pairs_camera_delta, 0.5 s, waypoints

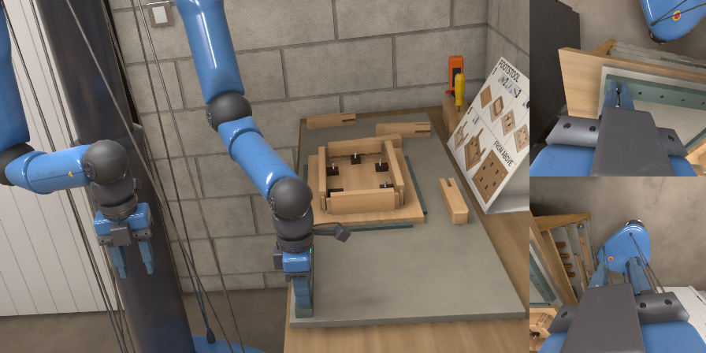R -243 172 1049, 14 89 44, -99 17 -3, 40. L 75 236 1085, 13 89 44, 8 -46 89, 8. Base. Camera 753, -13 -89 -44

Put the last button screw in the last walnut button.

R: position x=+0 y=+0 z=+0 | L: position x=+10 y=-52 z=-14 rotation rx=+0.0 ry=-1.9 rz=-0.7 grip=-8 | base forward=+0 left=+0 turn_left=+0.0
